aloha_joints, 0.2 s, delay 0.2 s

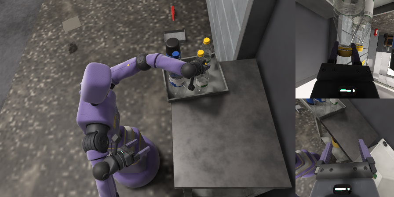R joints 33 61 45 139 -69 91 -12, 271 -198 257, 69 61 -39, 72 -54 43, 68. L joints 122 13 -110 47 -112 90 -98, 560 203 210, 46 61 -65, -80 60 0, 30. Torso joints 273. Camera 444 -456 1085, -16 49 -86, 99 2 -17
[2.132, 0.223, -1.925, 0.822, -1.956, 1.565, -1.715, 0.44, 0.584, 1.071, 0.781, 2.430, -1.202, 1.592, -0.212, 1.00, 0.273]

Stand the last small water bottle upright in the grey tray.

[2.134, 0.226, -1.925, 0.835, -1.956, 1.569, -1.707, 0.01, 0.584, 1.071, 0.781, 2.430, -1.203, 1.592, -0.211, 1.00, 0.273]
